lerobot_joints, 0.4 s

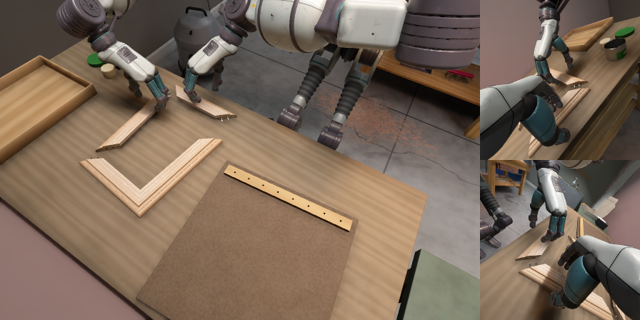R joints 132 68 -96 91 130 -77 -73, 701 -377 46, 0 3 -100, -3 100 3, 66, tips 21 15 153, 30 101 154, 6 102 155. L joints 145 4 -104 115 61 -72 99, 578 -264 39, 5 -2 -100, -93 36 -5, 51, tips 21 -22 153, 30 -94 154, 6 -94 154. Torso joints 292. Base. Camera 1097 162 640, -49 -27 -83, -53 85 3
{"right_j1.pos": 132.2, "right_j2.pos": 67.9, "right_j3.pos": -96.0, "right_j4.pos": 91.3, "right_j5.pos": 129.6, "right_j6.pos": -77.1, "right_j7.pos": -73.0, "right_grip.pos": 55, "right_thumb_x.pos": 21.2, "right_thumb_y.pos": 15.3, "right_thumb_z.pos": 153.0, "right_index_x.pos": 29.7, "right_index_y.pos": 101.2, "right_index_z.pos": 154.3, "right_middle_x.pos": 6.1, "right_middle_y.pos": 101.5, "right_middle_z.pos": 154.6, "left_j1.pos": 145.2, "left_j2.pos": 4.4, "left_j3.pos": -104.1, "left_j4.pos": 115.1, "left_j5.pos": 61.2, "left_j6.pos": -72.3, "left_j7.pos": 98.8, "left_grip.pos": 43, "left_thumb_x.pos": 21.3, "left_thumb_y.pos": -21.9, "left_thumb_z.pos": 153.4, "left_index_x.pos": 29.9, "left_index_y.pos": -94.0, "left_index_z.pos": 154.4, "left_middle_x.pos": 5.7, "left_middle_y.pos": -93.6, "left_middle_z.pos": 154.2, "t1.pos": 292.3, "forward.pos": 0.0, "left.pos": 0.0, "turn_left.pos": 0.0}

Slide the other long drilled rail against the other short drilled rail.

{"right_j1.pos": 132.1, "right_j2.pos": 67.7, "right_j3.pos": -97.8, "right_j4.pos": 91.0, "right_j5.pos": 129.9, "right_j6.pos": -75.6, "right_j7.pos": -74.3, "right_grip.pos": 55, "right_thumb_x.pos": 21.3, "right_thumb_y.pos": 15.0, "right_thumb_z.pos": 153.0, "right_index_x.pos": 29.6, "right_index_y.pos": 101.5, "right_index_z.pos": 154.3, "right_middle_x.pos": 6.1, "right_middle_y.pos": 101.7, "right_middle_z.pos": 154.7, "left_j1.pos": 144.7, "left_j2.pos": 4.2, "left_j3.pos": -104.5, "left_j4.pos": 114.6, "left_j5.pos": 61.8, "left_j6.pos": -72.1, "left_j7.pos": 98.2, "left_grip.pos": 44, "left_thumb_x.pos": 21.0, "left_thumb_y.pos": -21.6, "left_thumb_z.pos": 153.5, "left_index_x.pos": 30.0, "left_index_y.pos": -94.4, "left_index_z.pos": 154.8, "left_middle_x.pos": 5.8, "left_middle_y.pos": -95.6, "left_middle_z.pos": 154.2, "t1.pos": 292.5, "forward.pos": 0.0, "left.pos": 0.0, "turn_left.pos": 0.0}
